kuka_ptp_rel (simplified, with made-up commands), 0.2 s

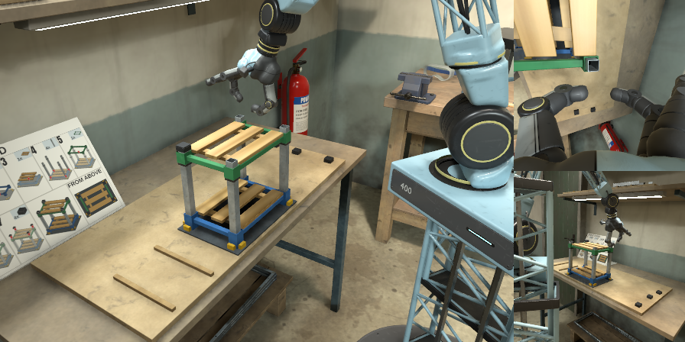R joints 36 14 -29 122 25 25 -25, 366 -535 288, 23 -31 -92, 48 -79 39, 35, tips 0 -31 158, 30 125 157, 0 28 160, -30 125 157. Torso joints 564. Base. Camera 831 584 718, -36 -81 -47, -91 41 -2

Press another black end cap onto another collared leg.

PTP_REL {A1 6.28, A2 4.47, A3 0.91, A4 -3.66, A5 2.20, A6 2.77, A7 -6.13}
